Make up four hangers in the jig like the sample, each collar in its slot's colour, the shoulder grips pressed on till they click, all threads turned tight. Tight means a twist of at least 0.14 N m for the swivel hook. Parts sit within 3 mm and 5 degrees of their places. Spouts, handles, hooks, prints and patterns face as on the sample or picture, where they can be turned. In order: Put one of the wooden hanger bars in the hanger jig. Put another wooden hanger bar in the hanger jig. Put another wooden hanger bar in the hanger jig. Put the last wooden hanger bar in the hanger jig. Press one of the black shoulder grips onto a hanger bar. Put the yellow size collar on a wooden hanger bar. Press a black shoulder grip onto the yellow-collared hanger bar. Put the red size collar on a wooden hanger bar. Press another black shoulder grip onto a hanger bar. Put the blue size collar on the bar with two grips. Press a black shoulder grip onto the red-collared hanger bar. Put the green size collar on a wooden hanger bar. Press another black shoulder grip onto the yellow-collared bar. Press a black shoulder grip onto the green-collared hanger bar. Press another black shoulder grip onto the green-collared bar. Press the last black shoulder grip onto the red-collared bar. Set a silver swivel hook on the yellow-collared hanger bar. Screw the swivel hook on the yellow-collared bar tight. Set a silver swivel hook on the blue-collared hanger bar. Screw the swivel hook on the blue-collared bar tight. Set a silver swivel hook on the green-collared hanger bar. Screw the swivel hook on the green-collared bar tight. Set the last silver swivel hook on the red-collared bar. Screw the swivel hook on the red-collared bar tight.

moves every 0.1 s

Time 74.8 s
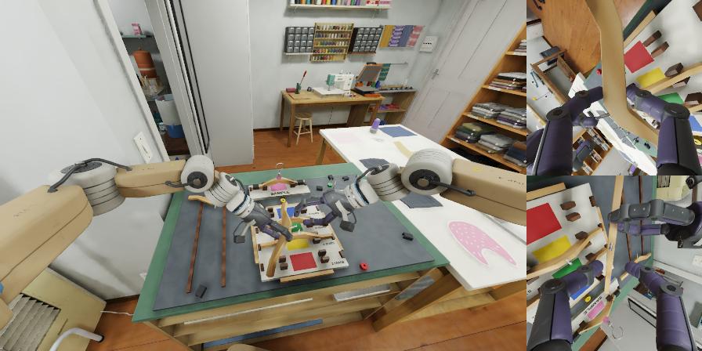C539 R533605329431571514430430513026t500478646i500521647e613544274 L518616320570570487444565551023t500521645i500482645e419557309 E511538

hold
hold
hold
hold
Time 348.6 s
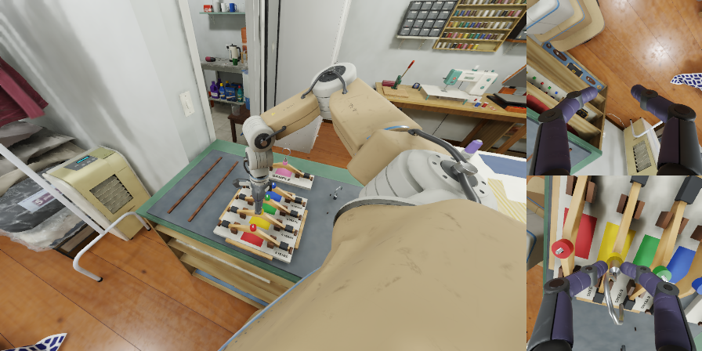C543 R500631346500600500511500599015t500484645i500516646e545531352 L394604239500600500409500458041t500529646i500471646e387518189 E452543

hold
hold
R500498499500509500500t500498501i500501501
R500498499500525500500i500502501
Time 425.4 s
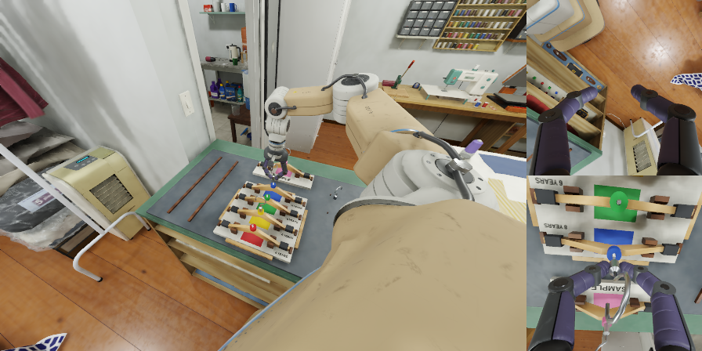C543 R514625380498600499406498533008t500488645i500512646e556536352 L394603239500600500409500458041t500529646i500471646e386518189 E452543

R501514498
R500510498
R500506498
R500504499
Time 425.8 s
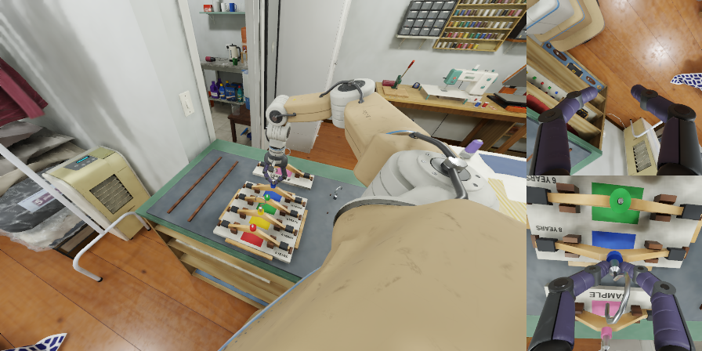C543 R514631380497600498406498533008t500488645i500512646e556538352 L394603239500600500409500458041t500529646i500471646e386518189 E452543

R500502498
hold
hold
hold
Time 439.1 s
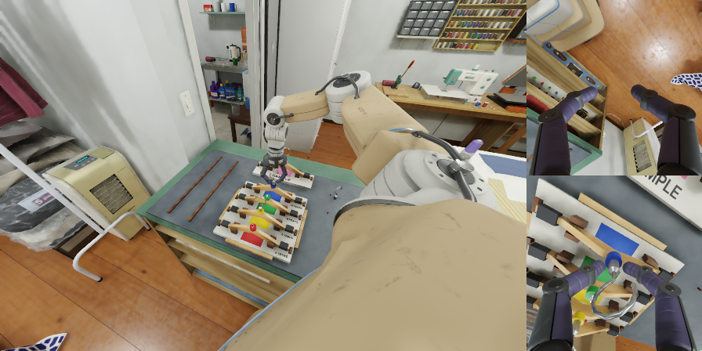C543 R514630380500600500600500509021t500480646i500518646e554535352 L394603239500600500409500458041t500529646i500471646e386518189 E452543

hold
hold
R500499497500499500500t500506500i500496500
R500499497500498499500
R501499497500498499500t500506500i500496500
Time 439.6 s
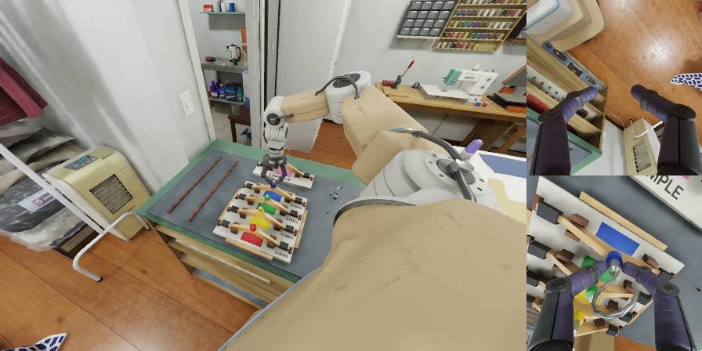C543 R514631380500600500599500511014t500485646i500516646e553535352 L394603239500600500409500458041t500529646i500471646e386518189 E452543

R501499498t500506500i500496500
Rt500506499i500496500
Rt500506497i500491497
R500500498t500518490i500473486
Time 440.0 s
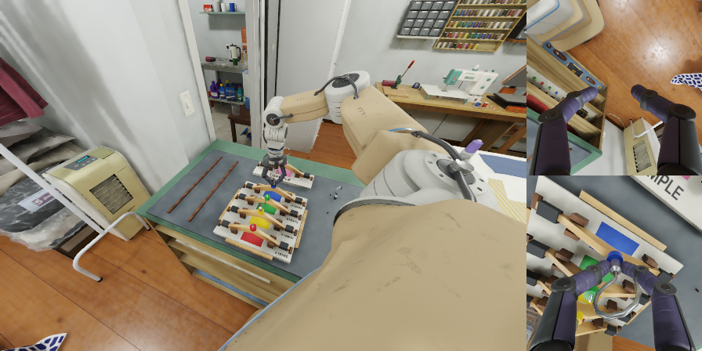C543 R514631380501600500599499512009t500488647i500514647e553535352 L394603239500600500409500458041t500529646i500471646e387518189 E452543

R500500498500503500500t500529481i500459471
R501498499500516500500t500531479i500456467
R501498499500531500500t500531480
R500498498500544500500
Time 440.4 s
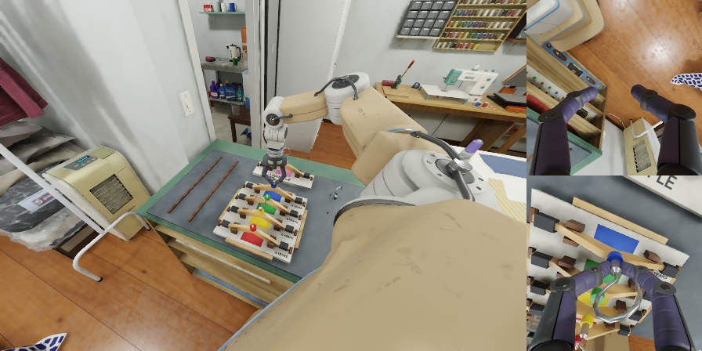C543 R514631380501600499599499489006t500490645i500512646e553536352 L394603239500600500409500458041t500529646i500471646e387518189 E452543

R500498498500550500500
R501498498501554500500
R501498498501553500500
R501498498500554500500
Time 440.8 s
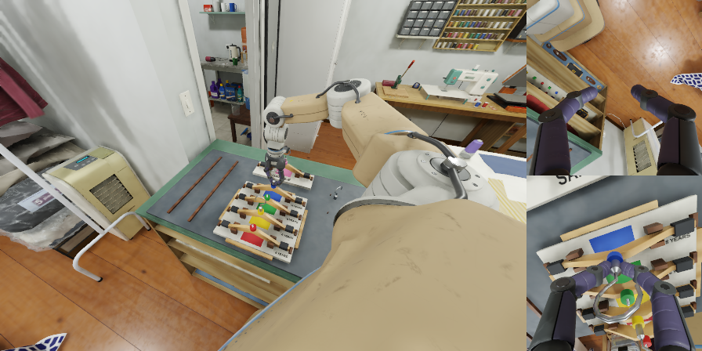C543 R514631380500600500566500425006t500490645i500512646e555539352 L394603239500600500409500458041t500529646i500471646e386518189 E452543

R501499499500553500500e497504500
R500499498500553500500
R500498498500553499500
R501498498500554499500e495500500
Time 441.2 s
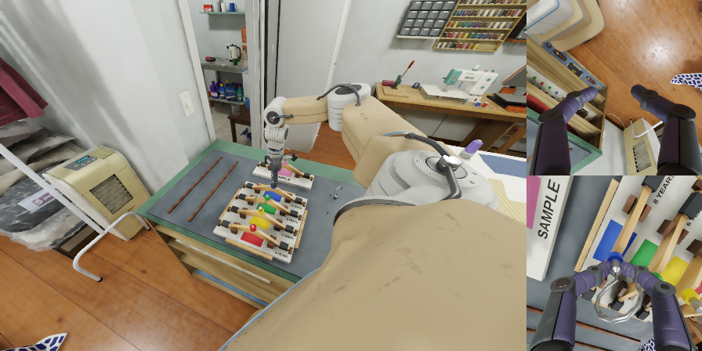C543 R514631380500600499497499400006t500490645i500512646e555541352 L394604239500600500409500458041t500529646i500471646e386518189 E452543

R500498498500554500500
R500498498501555500500
R501498498501554500500e498498500
R501498498500553500500
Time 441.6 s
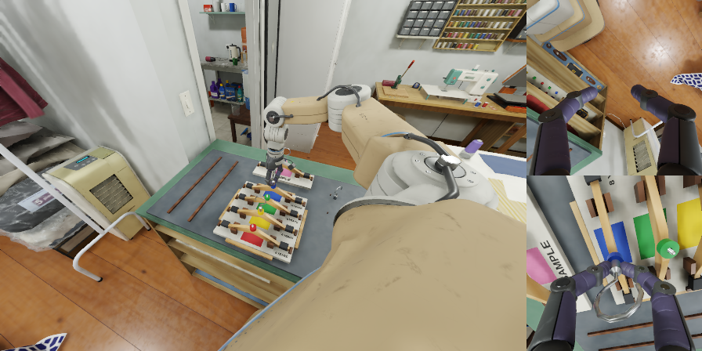C543 R514631380500600500429500430006t500490645i500512646e555541352 L394604239500600500409500458041t500529646i500471646e386518189 E452543

R500498498500554500500
R500498498500553500500e496501501
R500498499500554500500
R500498499500554500500e496499500
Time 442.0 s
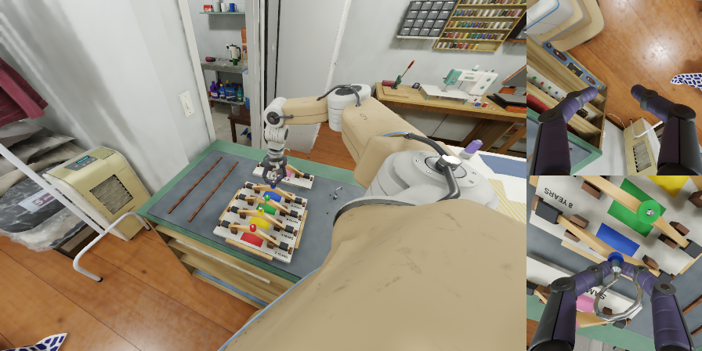C543 R514632380500600500400500499006t500490645i500512646e555541352 L394604239500600500409500458041t500529646i500471646e386519189 E452543

R501499498500555499500
R500497498500553500500e497502501
R500498497500553500500e497498500
R500498498500553500500
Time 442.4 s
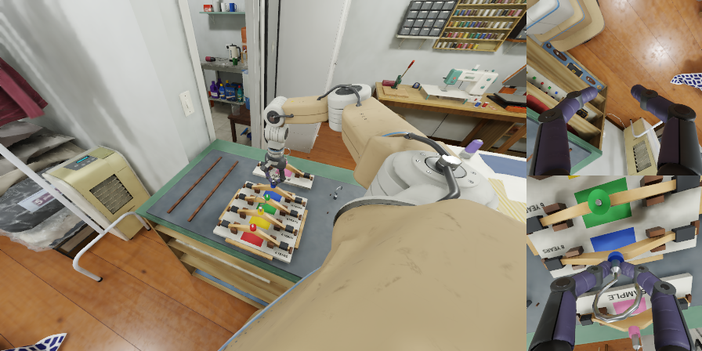C543 R514631380500600499428500569006t500490645i500512646e555541352 L394603239500600500409500458041t500529646i500471646e386518189 E452543

R500498498500552499500
R501499498500549499500
R500498498501541500500
R500498498501525500500
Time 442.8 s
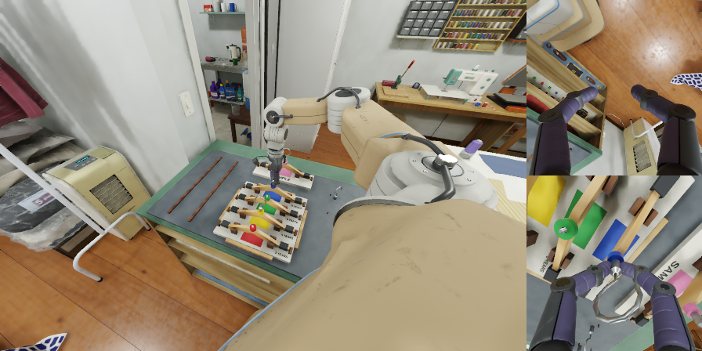C543 R514632380500600500487500599006t500490645i500512646e555543352 L394604239500600500409500458041t500529646i500471646e386518189 E452543

hold
hold
hold
Rt500516492i500474487
R500497498t500500501i500499500
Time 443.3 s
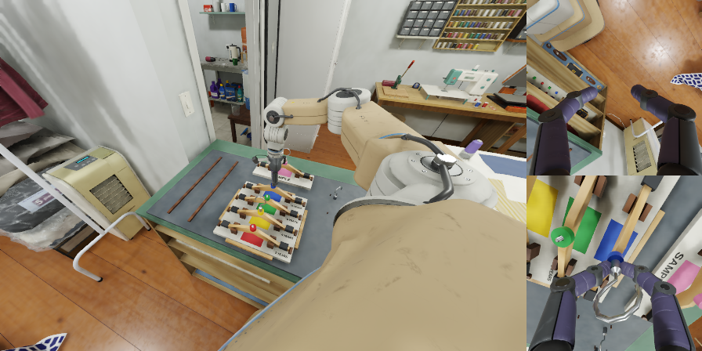C543 R514632380500600500496500600007t500490645i500513646e555543352 L394604239500600500409500458041t500529646i500471646e386518189 E452543

Rt500498500i500502500
Rt500497500i500504500
Rt500497499
hold
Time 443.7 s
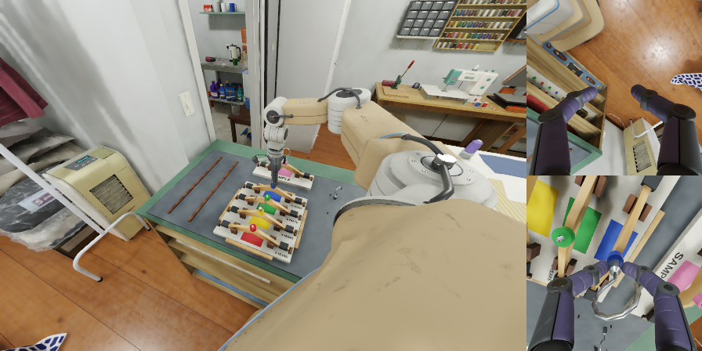C543 R514631380500600500496500600014t500486645i500516646e555543352 L394604239500600500409500458041t500529646i500471646e386518189 E452543

Rt500498500
Rt500497500
Ri500501500
R501497498t500498500
R501497498500491500500t500498501e496496501
R500498498500475500500
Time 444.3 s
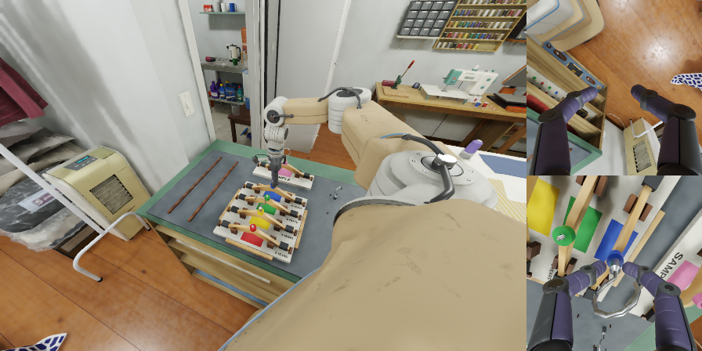C543 R514631379500600500491500600019t500482646i500518646e555542352 L394604239500600500409500458041t500529646i500471646e386518189 E452543

R500498498500459500500i500501500
R500498499500450500500
R500498499500445500500
R500498498500443500500e494492502
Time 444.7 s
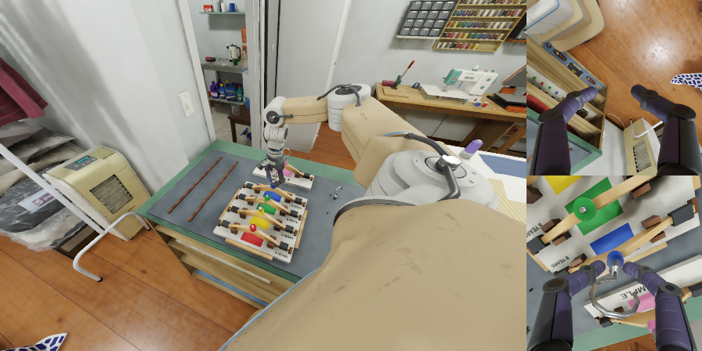C543 R514631380500600500431500573021t500481646i500518646e555541352 L394604239500600500409500458041t500529646i500471646e386518189 E452543

R501498498500443500500
R501498498500442500500
R500498498500444500500
R500498499500444500500
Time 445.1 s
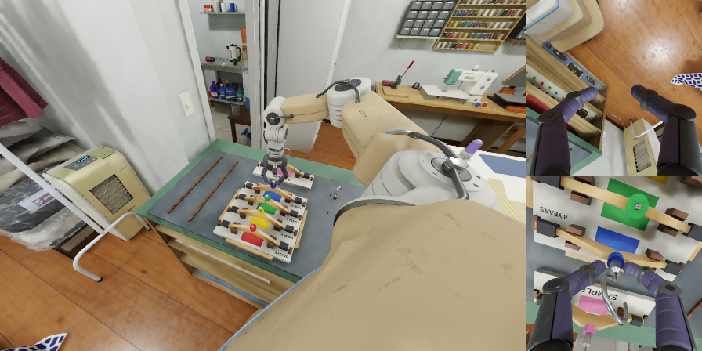C543 R514631380500600500400500501021t500481646i500518646e554538352 L394604239500600500409500458041t500529646i500471646e386518189 E452543

R500498498500442500500
R500498498499443500500e493493501
R500498498500443500500
R500498498500444500500
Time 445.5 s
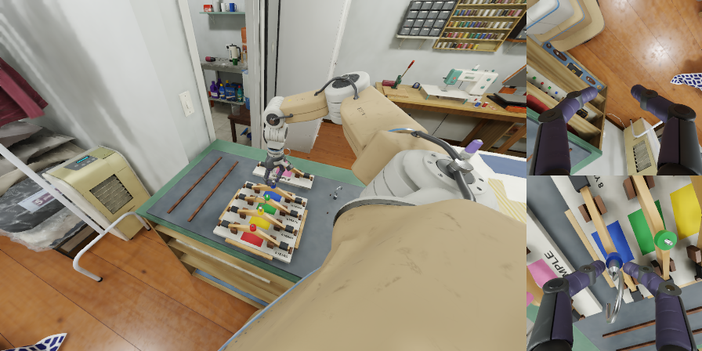C543 R514631380500600500431500428021t500481646i500518646e553535352 L394604239500600500409500458041t500529646i500471646e386518189 E452543

R501498498500442500500
R501498499500443500500e498500501
R500499498500444501500
R501499498500443500500e496502500
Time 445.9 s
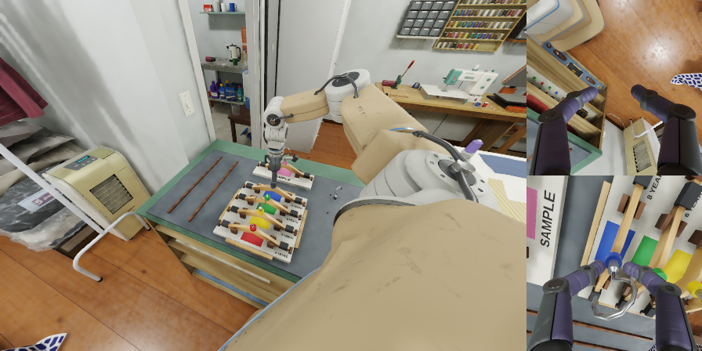C543 R514631380500600500504500400021t500481646i500519646e553534352 L394603239500600500409500458041t500529646i500471646e386518189 E452543

R500498498500442500500
R500498498500443500500e497501501
R500498498500442501500
R501498499500443500500e498501501
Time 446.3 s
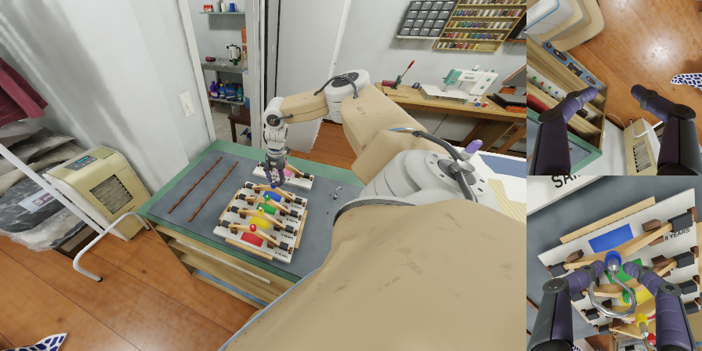C543 R514631379500600499576499435021t500481646i500518646e553535352 L394604239500600500409500458041t500529646i500471646e386518189 E452543

R500498499500442500500
R500498498500443500500e498502501
R500498498500443501500
R501499498500442500500
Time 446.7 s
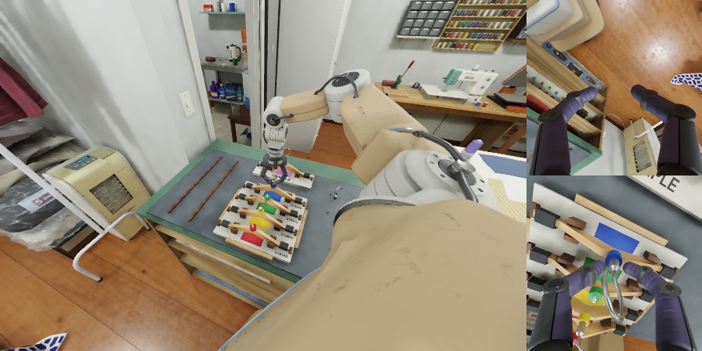C543 R514631379500600499599500512021t500481646i500519646e553534352 L394603239500600500409500458041t500529646i500471646e386518189 E452543

R500498499500447500500
R500498498500451500500
R500498498500465501500
R501498498500482500500
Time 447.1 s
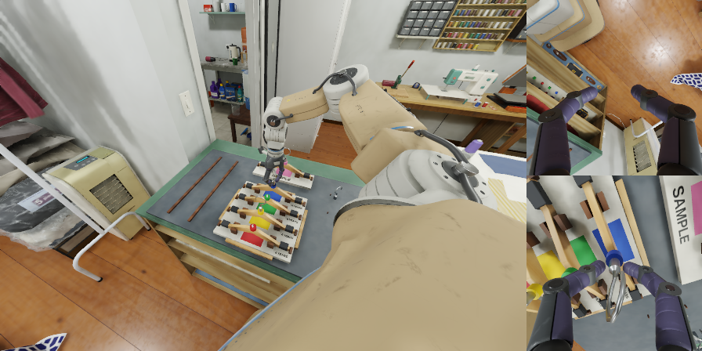C543 R514631379500600499571500570021t500481646i500519646e552532352 L394603239500600500409500458041t500529646i500471646e387518189 E452543

hold
hold
R500498499501500501500t500506500i500496501
R499498499501499501500
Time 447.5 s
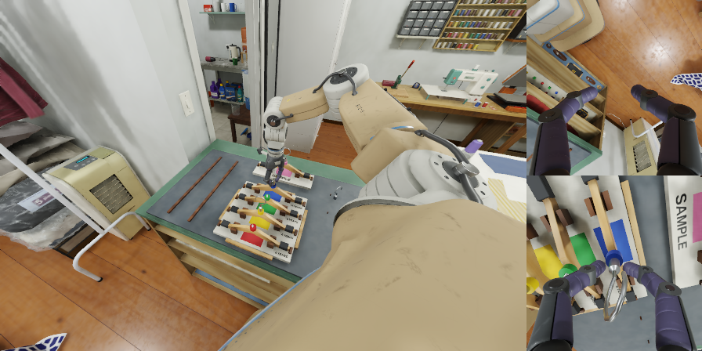C543 R514631380500600500567500574019t500482646i500518647e552532352 L394603239500600500409500458041t500529646i500471646e386518189 E452543

Rt500506500i500495500
R500499499500499500500t500506500i500494500
Rt500506500i500494500
Rt500512494i500481491
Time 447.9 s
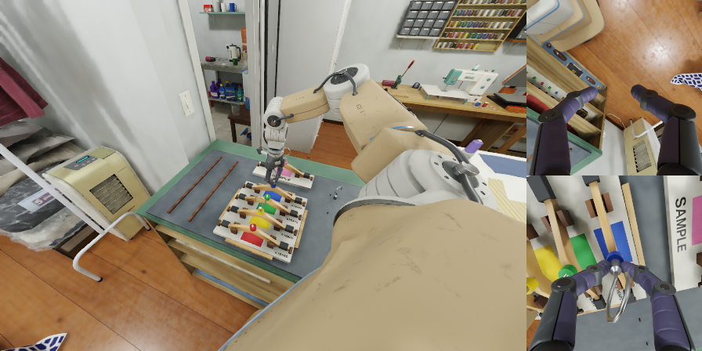C543 R514631380500600500566500575009t500489647i500514648e552532352 L394603239500600500409500458041t500529646i500471646e386518189 E452543

R500500498t500523486i500464478
R500500498500503500500t500532478i500454464
R500498498500517500500t500531479i500456466
R501498499500533500500
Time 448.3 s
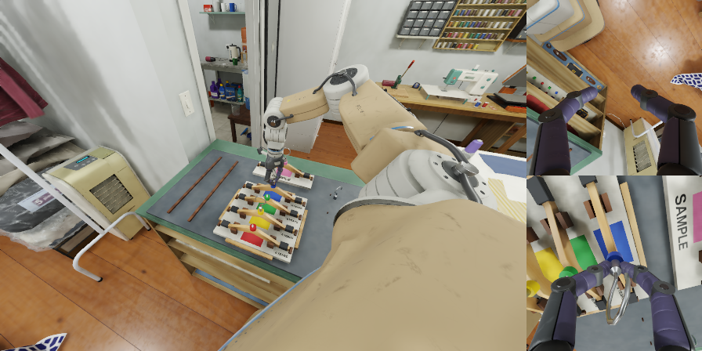C543 R514631380500600500573500569006t500490645i500512646e552533352 L394603239500600500409500458041t500529646i500471646e386518189 E452543

R500498499500547500500t500530480
R500498498500553500500
R500498498500555500500
R501498498500556500500
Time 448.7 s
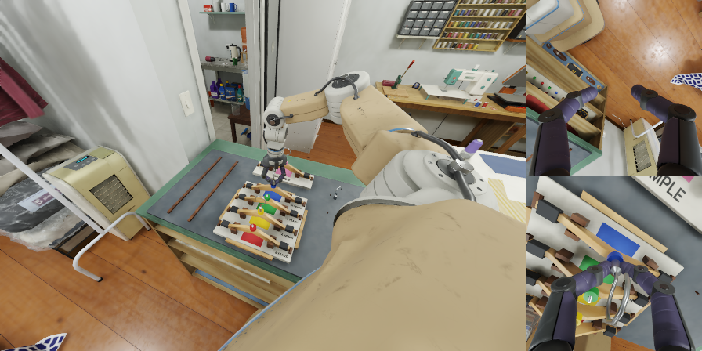C543 R514631380500600500600500503006t500490645i500512646e553536352 L394603239500600500409500458041t500529646i500471646e386518189 E452543

R501498498500556500500
R500498499500557500500
R500498499500557500500
R500498498500557500500
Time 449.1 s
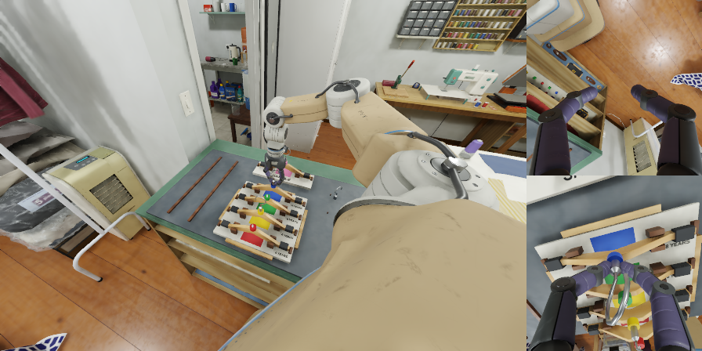C543 R514631380500600500571500430006t500490645i500512646e554539352 L394603239500600500409500458041t500529646i500471646e386518189 E452543

R500498498500557500500
R501498499500556500500
R501498499500556500500
R501498498501557500500e498499501
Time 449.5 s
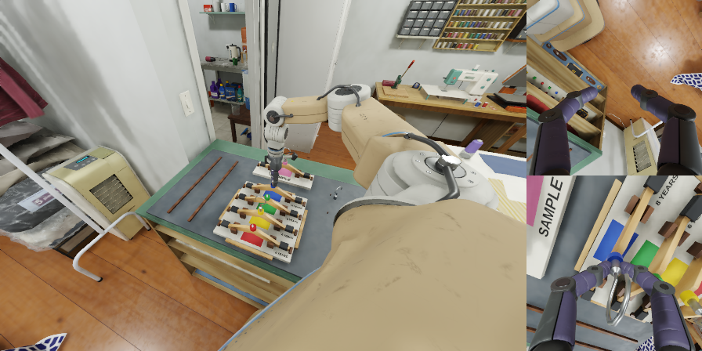C543 R514631380500600500499500400006t500490645i500512646e555541352 L394603239500600500409500458041t500529646i500471646e386518189 E452543

R500498498501557500500
R500498498500558500500
R500498498500557500500e495498500
R501498498500557500500
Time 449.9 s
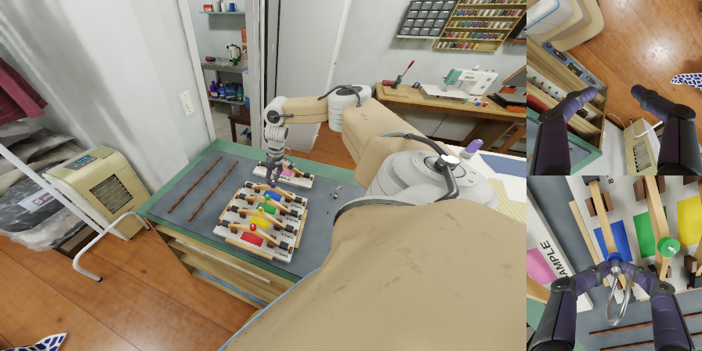C543 R514631380500600500427500432006t500490645i500512646e555541352 L394603239500600500409500458041t500529646i500471646e386518189 E452543

R500498498500557500500
R501499498500558500500e497501500
R500498498500556500500
R500498498500556500500e496498500
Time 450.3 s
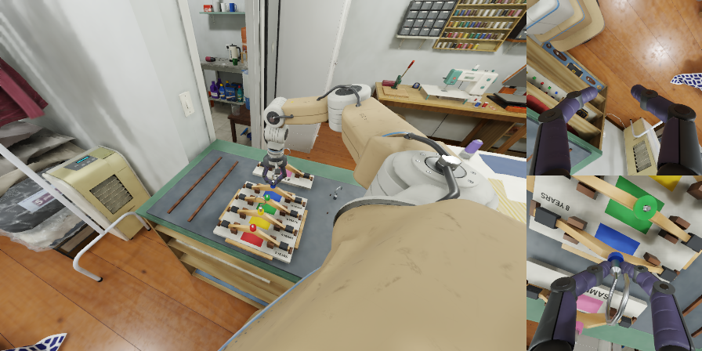C543 R514631380500600500400500506005t500490645i500512646e555541352 L394604239500600500409500458041t500529646i500471646e386518189 E452543

R500498498500557500500
R500498498500557500500e496500501
R500499498500557500500
R500498498500556500500e497502500
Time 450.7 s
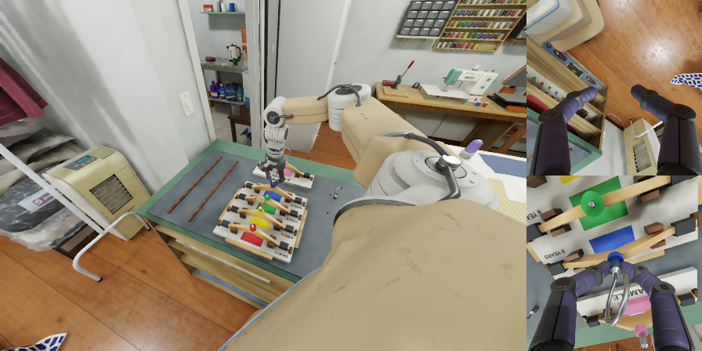C543 R514631380500600500435500576005t500490645i500512646e555541352 L394603239500600500409500458041t500529646i500471646e386518189 E452543

R500498498500552500500
R500498498500545500500
R500498498500527500500
R501498498500511500500
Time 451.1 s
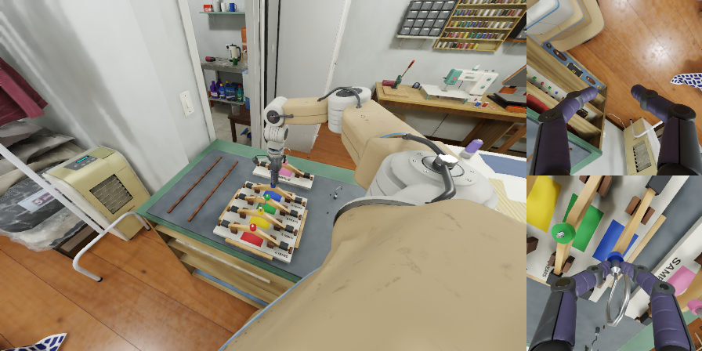C543 R514631380500600500490500599005t500490645i500512646e555542352 L394603239500600500409500458041t500529646i500471646e386518189 E452543

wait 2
Rt500523486i500464477
Rt500508496i500486494
R500497498t500499500i500501500
Rt500498500i500503500
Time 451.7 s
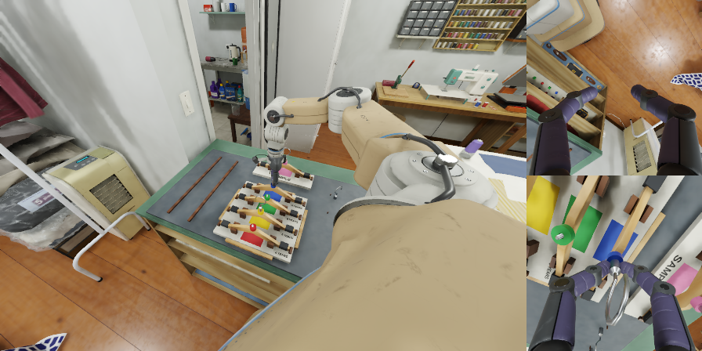C543 R514631380500600500491500600008t500488646i500513647e555542352 L394603239500600500409500458041t500529646i500471646e386518189 E452543

Rt500496500i500504500
Rt500494500i500505500
Rt500494500
Rt500497500i500502500
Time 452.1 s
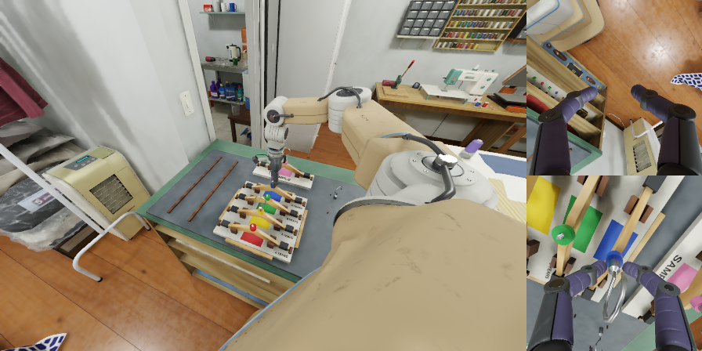C543 R514631380500600500491500600020t500482646i500518647e555542352 L394603239500600500409500458041t500529646i500471646e386518189 E452543

hold
hold
R500497498500497500500
R500497498500483500500
R500498498501466500500
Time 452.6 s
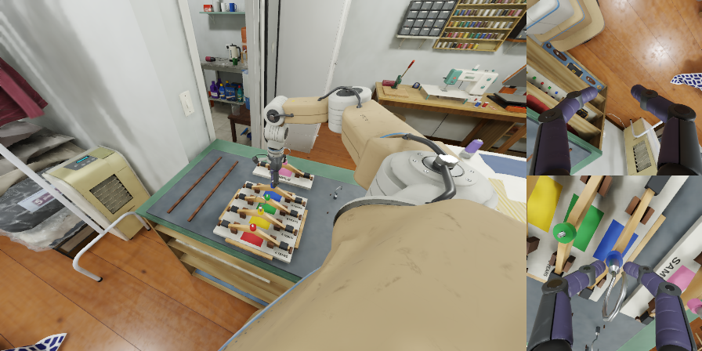C543 R514631380500600500482500598021t500481646i500519647e555542352 L394603239500600500409500458041t500529646i500471646e386518189 E452543

R500498499501453500500e495493501
R500498499500447500500
R500498498500443500500
R501499498500442500500
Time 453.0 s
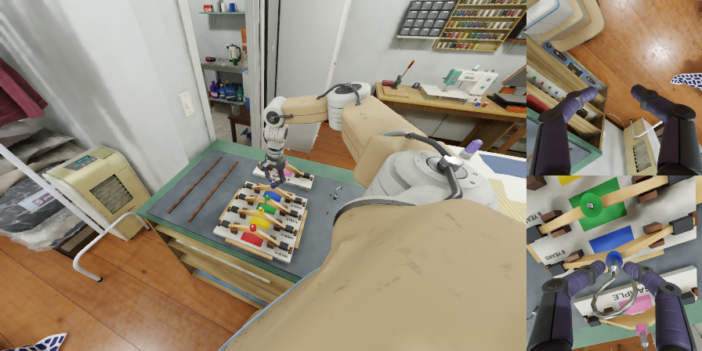C543 R514631380500600500422500562021t500481646i500519647e555540352 L394604239500600500409500458041t500529646i500471646e386518189 E452543

R501498498500442500500
R500498498500442500500
R500498498500442500500e493491500
R500498499501442500500
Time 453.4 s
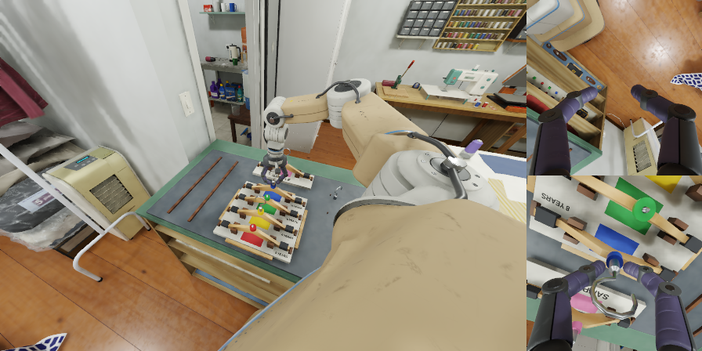C543 R514631380500600500401500485021t500481646i500519647e554538352 L394604239500600500409500458041t500529646i500471646e386518189 E452543

R500497499501442500500
R501498498500443500500
R500498498500443500500
R500498498500442500500
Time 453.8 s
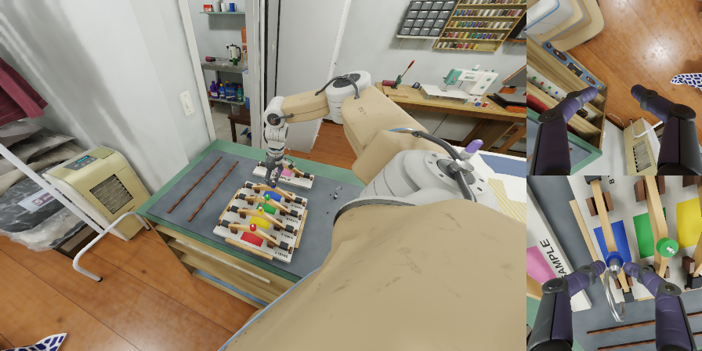C543 R514631380500600500444500417021t500481646i500519647e553535352 L394603239500600500409500458041t500529646i500471646e386518189 E452543

R500498498501443500500
R501498498501442500500e498503500
R501498498500443500500
R501499498500443500500
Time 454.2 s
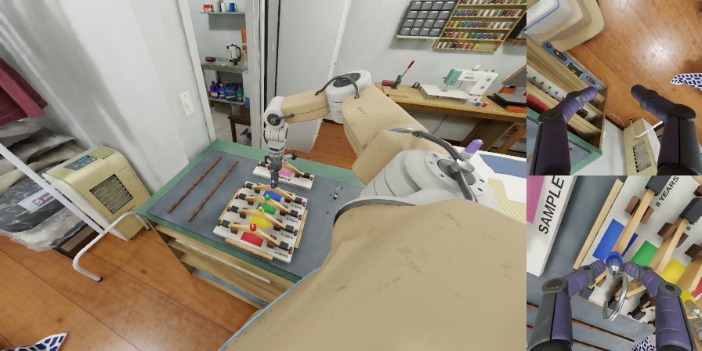C543 R514631380500600500522500403021t500481646i500519647e554535352 L394603239500600500409500458041t500529646i500471646e386518189 E452543

R500498499501443500500e495499500
R500498498501442500500
R501498498500443500500e496503500
R500498498500443500500
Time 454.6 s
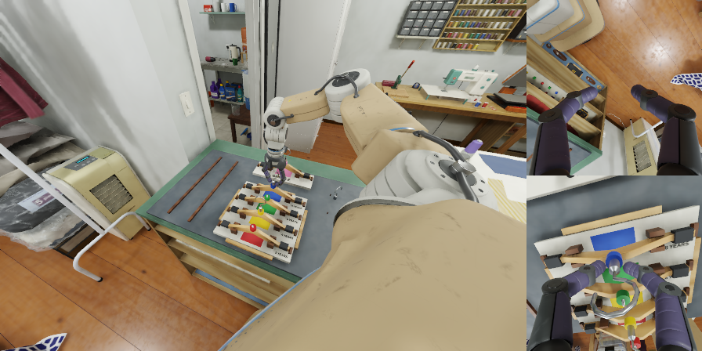C543 R514631380500600500586500449021t500481646i500519647e553535352 L394604239500600500409500458041t500529646i500471646e386518189 E452543

R501499498500448500500e496503500
R500498499501456500500
R500498499501473500500
R500498498
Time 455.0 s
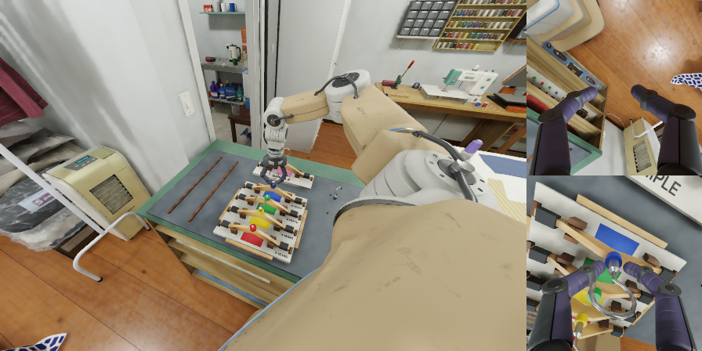C543 R514631380500600500600500507021t500481646i500519647e553535352 L394604239500600500409500458041t500529646i500471646e386518189 E452543

R500498498500498500500
hold
hold
R501499498500500500500t500504500i500495500
